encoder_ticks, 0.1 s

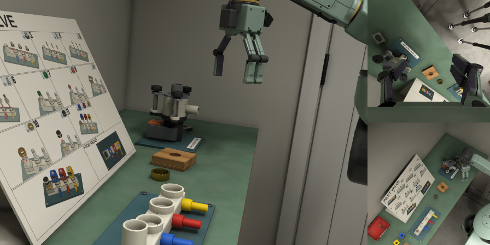R joints 107 111 -59 106 -59 112 143, 487 -291 182, 0 0 -100, -74 67 0, 101. Torso joints 562. Base. Camera 410 593 261, 19 -96 -21, -97 -22 10
3263,3315,1380,3252,1377,3320,3675,101,562,0,0,2048

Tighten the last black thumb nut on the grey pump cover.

done
